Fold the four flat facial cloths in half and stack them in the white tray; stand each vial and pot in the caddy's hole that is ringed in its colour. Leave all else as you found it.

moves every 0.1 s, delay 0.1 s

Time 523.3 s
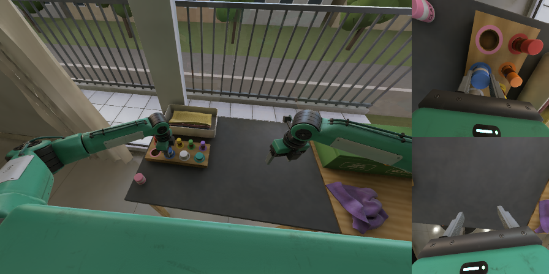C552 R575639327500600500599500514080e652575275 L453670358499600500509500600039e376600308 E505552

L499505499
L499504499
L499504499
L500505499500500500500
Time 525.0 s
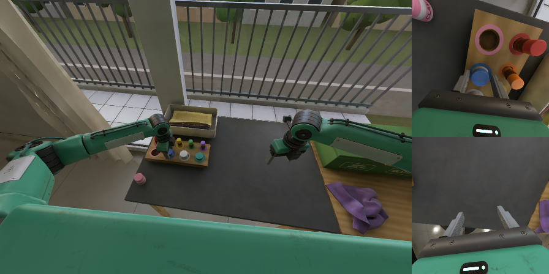C552 R575639327500600500599500514080e652575275 L453670358500600500509500600051e376600307 E505552

L500486499
L500489499
L500493499
hold
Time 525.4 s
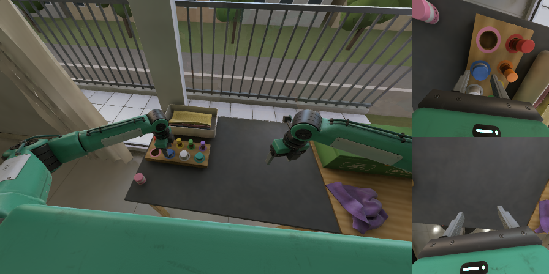C552 R575639327500600500599500514080e652575275 L453665358500600500509500600051e375598308 E505552

hold
hold
L496499495
L491499490
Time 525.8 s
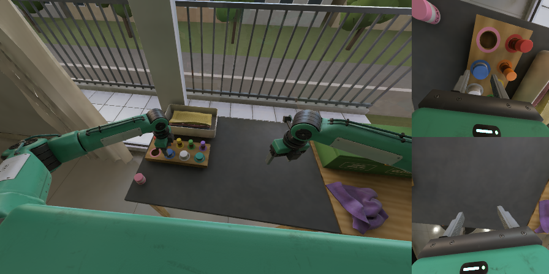C552 R575639327500600500599500514080e652575275 L453664358500600500509500600051e375598308 E505552

L486499485
L483499481
L479499476
L475499472
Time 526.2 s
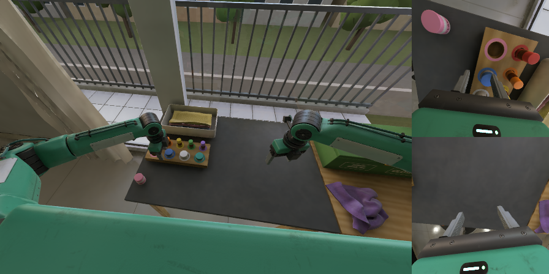C552 R575639327500600500599500514080e652575275 L446664351500600500509500600051e369597303 E505552

L473499470e475485475
L473499469500500500504e475483474
L473499470
L473499470
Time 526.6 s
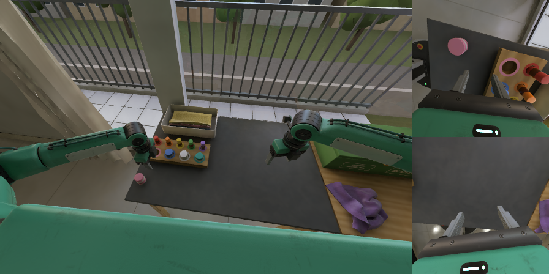C552 R575639328500600500599500514080e652575275 L435664339500600501509499600055e359591292 E505552

L476499474
L479500477
L484503481
L488507486
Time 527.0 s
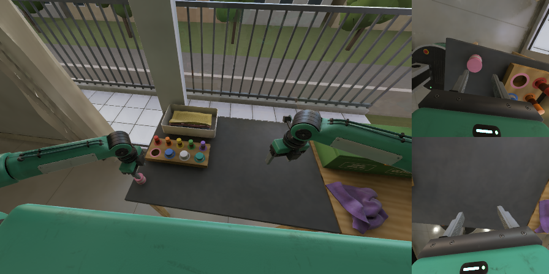C552 R575639328500600500599500514080e652575275 L425664328500600501509499600055e350584281 E505552

L493509492
L497508496
L499505498
hold
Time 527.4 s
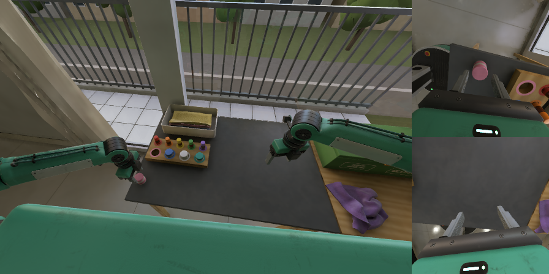C552 R575639328500600500599500514080e652575275 L422668325500600500509500600055e348582277 E505552

L500499499
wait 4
L501499500
hold
hold
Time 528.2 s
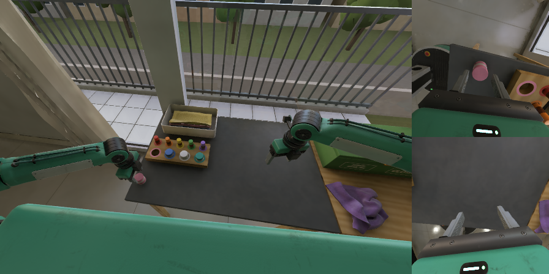C552 R575639328500600500599500514080e652575275 L422668325500600500509500600055e348582277 E505552

hold
L501505499
L501510498
L501513498
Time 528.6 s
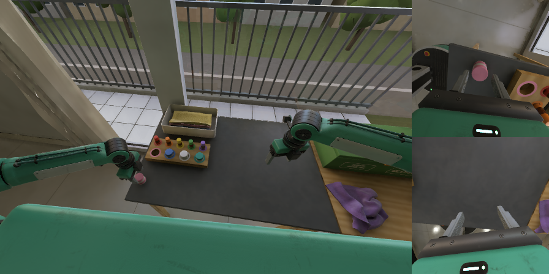C552 R575639328500600500599500514080e652575276 L422669325500600500509500600055e349583278 E505552

L501514499
L501512499
L500508499
L500504499
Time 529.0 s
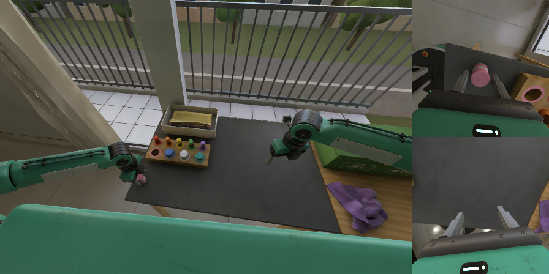C552 R575639328500600500599500514080e652575275 L423675325500600500509500600055e350586278 E505552

hold
hold
L500499499500500500491
hold
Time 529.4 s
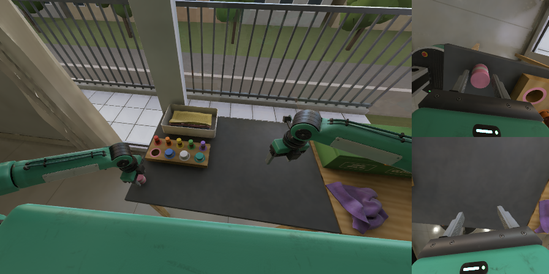C552 R575639328500600500599500514080e652575275 L423676325500600500509500600055e350586278 E505552

hold
L500499500500500500491
hold
L500499499500500500491
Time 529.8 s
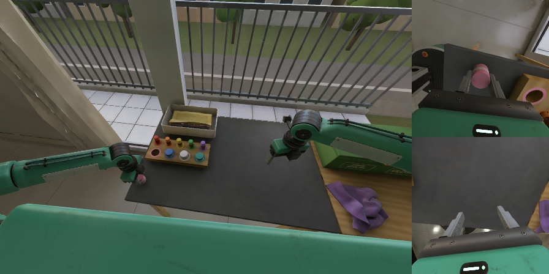C552 R575639328500600500599500514080e652575275 L423676325500600500509500600039e350586278 E505552

hold
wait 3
L500497499
L500493499
L500490500
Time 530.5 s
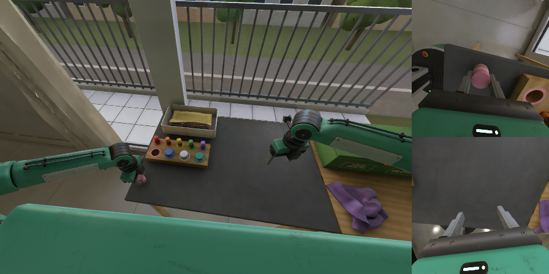C552 R575639328500600500599500514080e652575275 L423676325500600500509500600039e350586278 E505552

L501487499
L501483499
L500481501
L501480504
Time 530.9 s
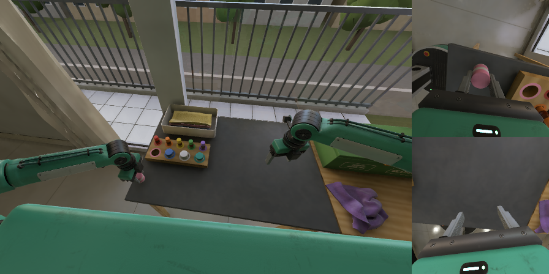C552 R575639328500600500599500514080e652575275 L423670325500600500509500600039e349584278 E505552

L503482509
L506488519
L509495526
L510499530
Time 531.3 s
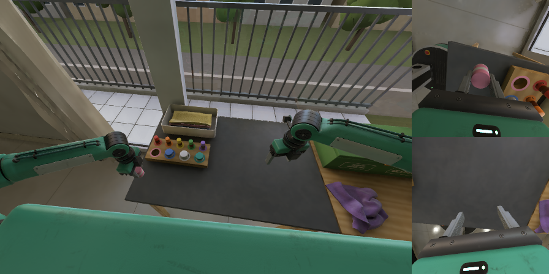C552 R575639328500600500599500514080e652575276 L424663330500600500508500600039e350583280 E505552

L509499529501500500500e513507522
L509498529e514507522
L509499529
L510499529
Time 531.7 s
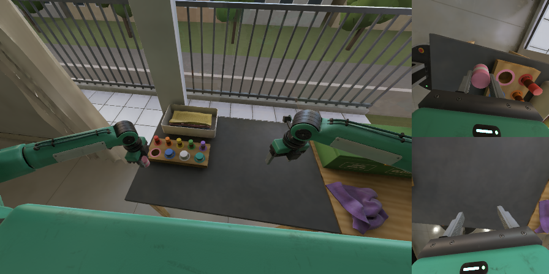C552 R575639328500600500599500514080e652575275 L428663343500600500509500600039e355587288 E505552

L510499529
L509499526
L507500522
L505503517
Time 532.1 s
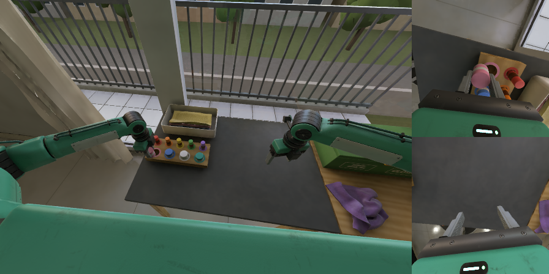C552 R575639327500600500599500514080e652575275 L432663355500600500509500600039e362591297 E505552

L503507511
L502508505
L501507501
L500504499
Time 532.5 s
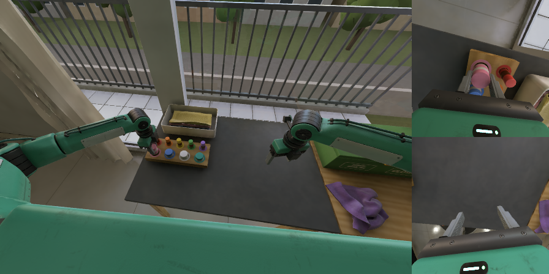C552 R575639327500600500599500514080e652575275 L434666361500600500509500600039e365593300 E505552

hold
hold
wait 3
L500500499
L500501499
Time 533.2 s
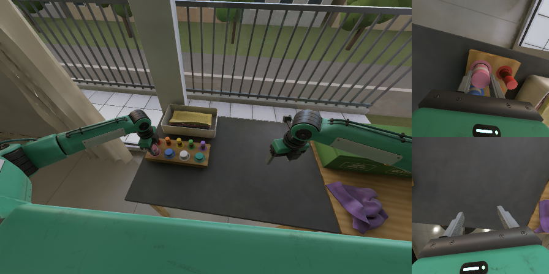C552 R575639327500600500599500514080e652575275 L434667361500600501509499600039e365594300 E505552

L500502499
L500502500
L500503500
L500504499
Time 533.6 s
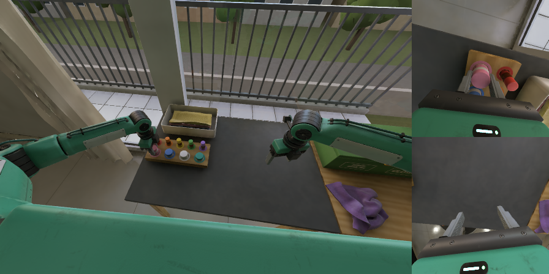C552 R575639327500600500599500514080e652575275 L434669361500600501509499600039e365594300 E505552

L500504499
L500504499
L500505499
L500505499
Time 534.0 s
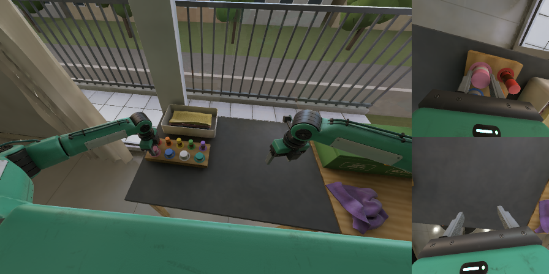C552 R575639327500600500599500514080e652575275 L434671361500600501509499600039e366595300 E505552

L500505499
L500504499
L500503499
L500501499
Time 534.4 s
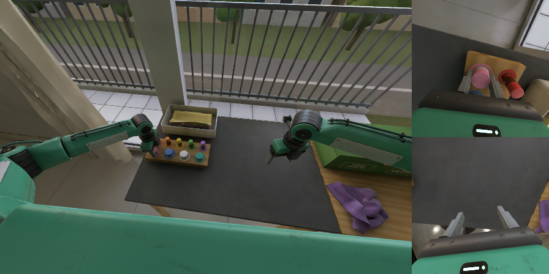C552 R575639327500600500599500514080e652575275 L434673361500600501509500600039e366596300 E505552

hold
hold
L500501499499500500512
hold
hold
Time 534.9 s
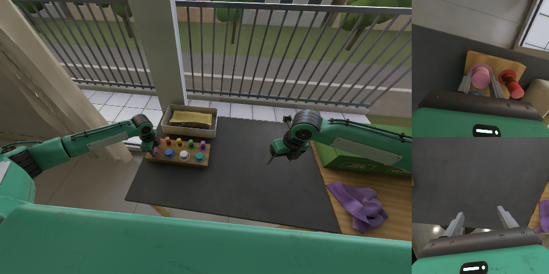C552 R575639328500600500599500514080e652575275 L434673361499600501509500600039e367596300 E505552

hold
L500499500
L500495500
L500491499
L499486498
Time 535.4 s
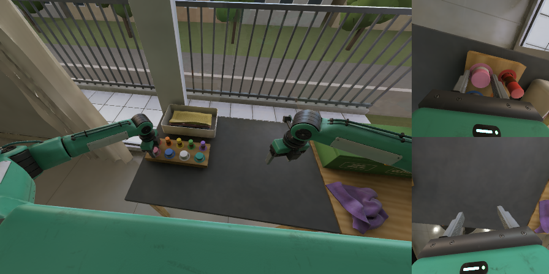C552 R575639328500600500599500514080e652575275 L434673361499600500509500600051e367596300 E505552

L499484499
L500484500
L501483499
L500481499
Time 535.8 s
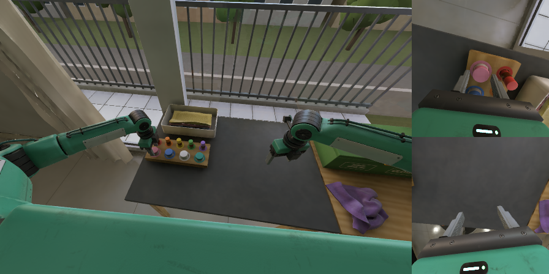C552 R575639327500600500599500514080e652575275 L434667361500600500509500600051e365594300 E505552

L500474498
L499466495e493484500
L496462490500500500515
L493463484
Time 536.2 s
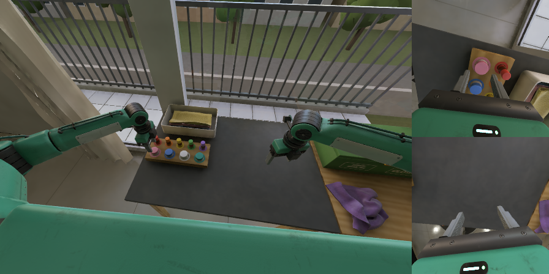C552 R575639327500600500599500514080e652575275 L433656360500600500508500600051e363589300 E505552

L491467477500500500522
L489471472
L488475471500500500515
L489479474
